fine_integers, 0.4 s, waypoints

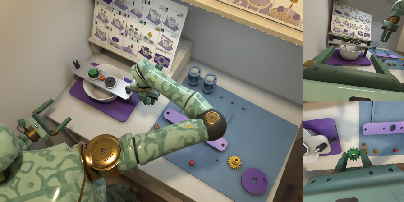R 308 -425 1012, 0 0 -100, -64 -77 0, 39. L 391 -64 979, 48 -88 4, -88 -48 -1, 110. Base. Camera -190 -333 2025, 43 -9 -90, -29 -96 -4
30814,-42520,101189,29490,-10760,-2,3873,39057,-6394,97905,15275,-9133,16011,11000,0,0,0

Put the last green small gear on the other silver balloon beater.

43695,-32655,104356,29053,-11918,-25,2897,39044,-6388,97911,15268,-9135,16005,11000,12,16,4
